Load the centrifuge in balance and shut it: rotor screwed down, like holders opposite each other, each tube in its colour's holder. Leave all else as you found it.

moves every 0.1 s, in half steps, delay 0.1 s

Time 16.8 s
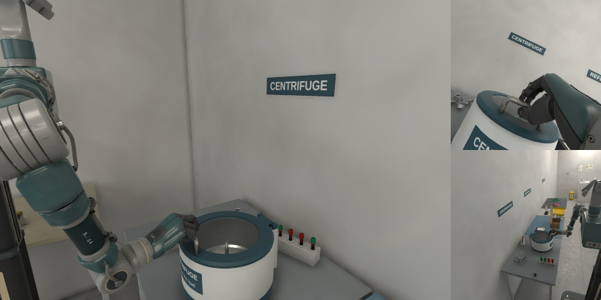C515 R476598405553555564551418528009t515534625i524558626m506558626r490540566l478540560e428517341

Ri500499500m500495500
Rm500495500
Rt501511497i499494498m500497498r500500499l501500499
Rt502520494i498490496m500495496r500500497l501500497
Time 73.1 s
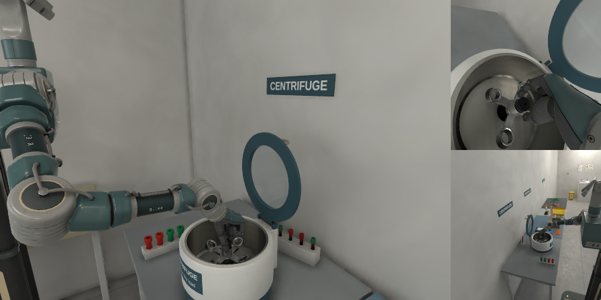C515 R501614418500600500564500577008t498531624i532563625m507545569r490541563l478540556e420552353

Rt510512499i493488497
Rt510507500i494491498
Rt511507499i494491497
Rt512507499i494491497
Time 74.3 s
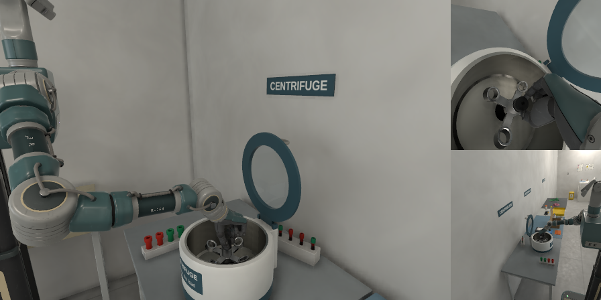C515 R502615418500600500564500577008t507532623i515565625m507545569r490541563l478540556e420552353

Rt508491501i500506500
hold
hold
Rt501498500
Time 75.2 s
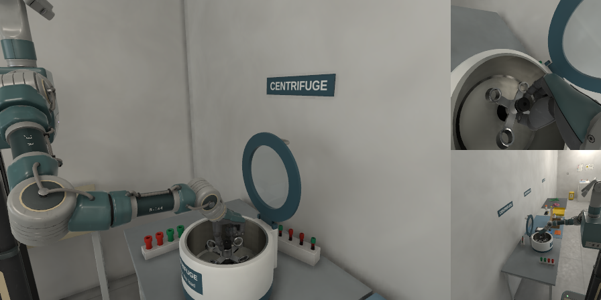C515 R501614418500600500564500577019t515523624i515571625m507544572r490541564l478540557e420552353

Rt500495500i500504500m500500502r500500502
Rm500500501r500499501l501500501
R497490501r500499501
R497474501l500500501
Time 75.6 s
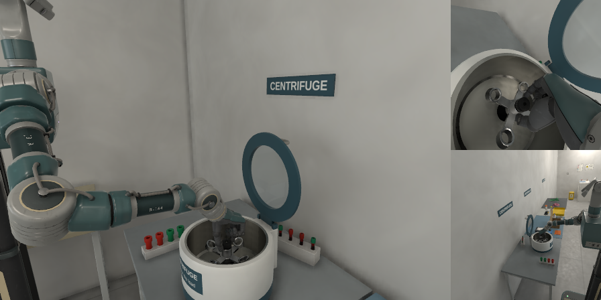C515 R501614418500600500564500577025t515519624i515575625m506544574r490540566l479540558e420552353

R494462505l500499501
R486460510
R471460520499496496500t500501500i500499500
R445456533498488487500
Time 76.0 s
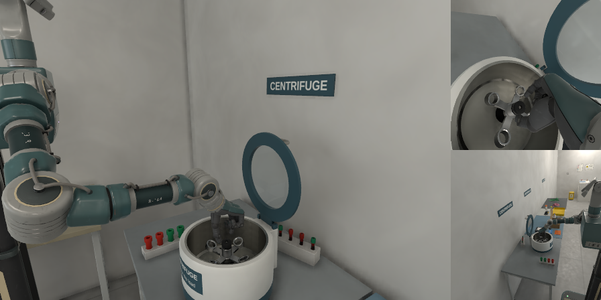C515 R498606420501600500563499577026t515519624i515575625m506544574r490540566l478539559e420548350

R420458546495478477500
R402472551493468468500
R393488552492460460500
R389504551493456456500
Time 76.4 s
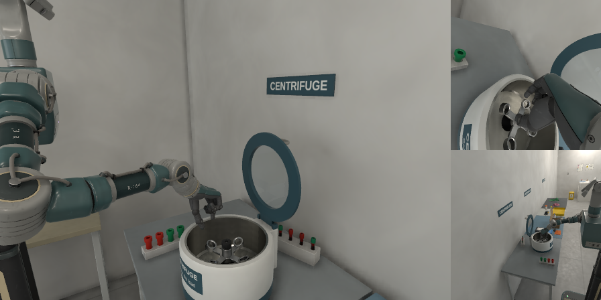C515 R481600430523597498545491589025t515519624i515574625m506544574r490540566l478539559e412545343

R388514549493454456500
R389524545491454455500
R390532543491456455500
R392538542491456455500
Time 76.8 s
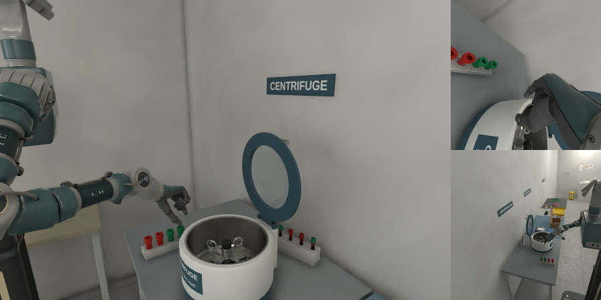C515 R459604439553585506510487599025t515519624i515574625m506544574r490540566l478539559e397550341

R395546540491456455500
R398554537491456455500
R404562532492458458500
R413566529493466468500
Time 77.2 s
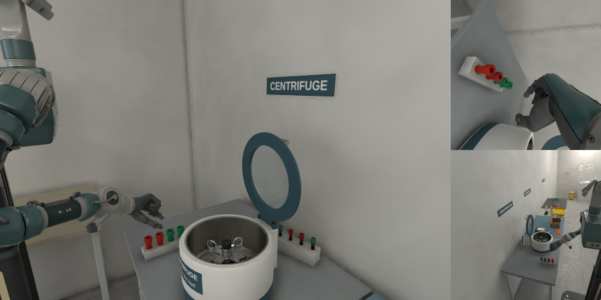C515 R439614448574564521476495597025t515519624i515574625m506544574r490540566l478539559e380557343

R429562526496478480500
R452546520497490489500
R471530512499496496500
hold
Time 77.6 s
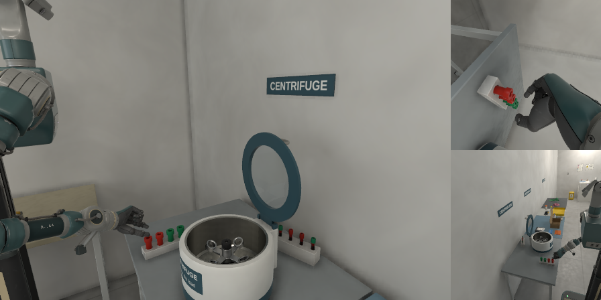C515 R428623452578557528467500594025t515519624i515574625m506544574r490540566l478539559e370562348

hold
R502500501
hold
hold
hold
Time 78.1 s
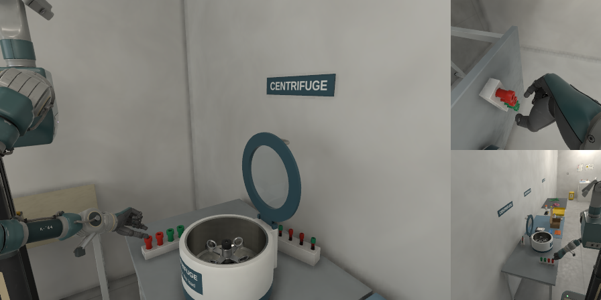C515 R428624452577557528466500594025t515519624i515574625m506544574r490540566l478539559e370562348

R501502503
hold
R501502503
hold
hold
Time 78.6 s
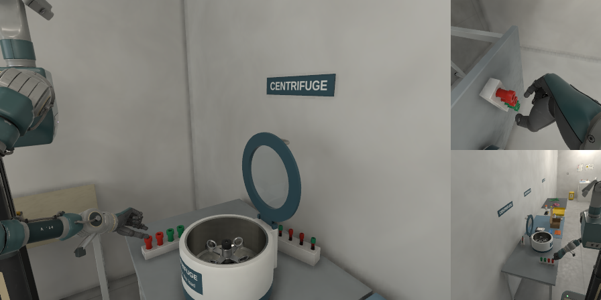C515 R428624452577557528466500594025t515519624i515574625m506544574r490540566l478539559e370562348

R499510510
R500520519
R500530521
R499534516t500502500i500498500
R499532510t500504500i500495500
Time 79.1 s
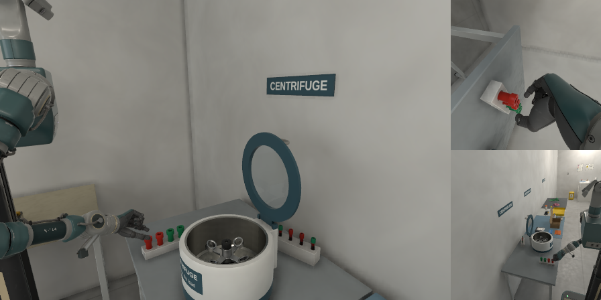C515 R428629455577557528466500594025t515519624i515574625m506544574r490540566l478539559e370566352

R499526504t500504500
R497514501t500504500i500495500
Rt500504500i500495500
Ri500495500
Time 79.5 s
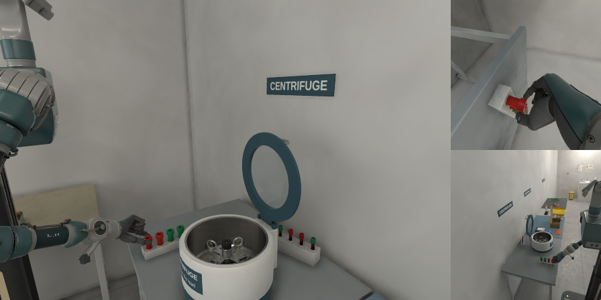C515 R428633456578557528466500594017t515524624i515569625m506544574r490540566l478539559e369567354

Rt500504500i500495500
Rt500501500i500499500
Rt500506499i500494498m500500499r500500499l500500499
Rt501511497i501489496m500500497r500500497l501500497
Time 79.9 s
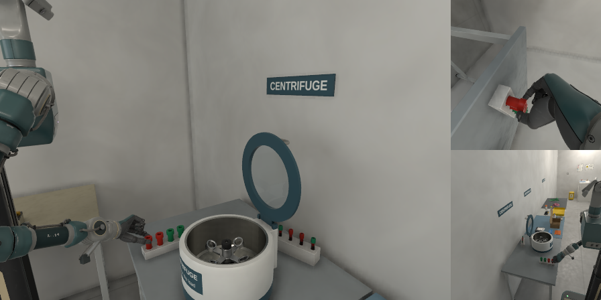C515 R428633456577557528466500594014t515526624i515566626m506544574r490540566l478539559e369567354

Rt501514496i502486496
Rm500500497r500500497l501501497
Rt501514496m500500497r500500497l501501497
Rm500500497r500500497
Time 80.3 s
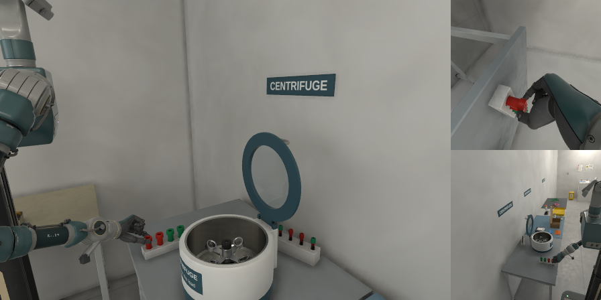C515 R428633456577557528466500594012t515527624i516565625m506544570r490540562l479540555e369567354

Rt501513497i502486496m500500497r500500497l500500498
R499498502
R499484502m500500497r500501497l500500498
R500468500
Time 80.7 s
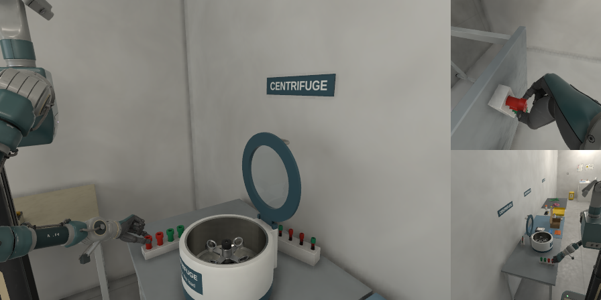C515 R428632456577557528466500594013t515527624i516565625m506544567r490540559l479540553e369567353

R504460499m500500497l500501499
R511456497499502502500m500500497r499501499l500501499
R526446491499506502500
R541434482501510504500
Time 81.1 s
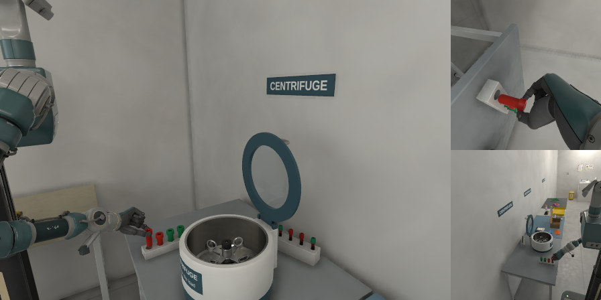C515 R431622455577558526468500595013t515527624i516565625m506544563r490541557l478541551e373563349

R559420473503518509500m500501499r500501499l500501499
R573410469506528514500e531472474
R585408464507536519500e531478482
R590412461506540521500
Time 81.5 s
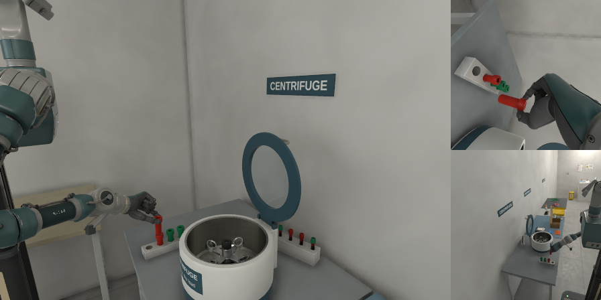C515 R445605447575565515486494599013t515527624i516565625m506545562r490542556l478542551e381558344

R595422457504540520500
R601434452504540520500
R609450448506540521500
R613468448507540519500
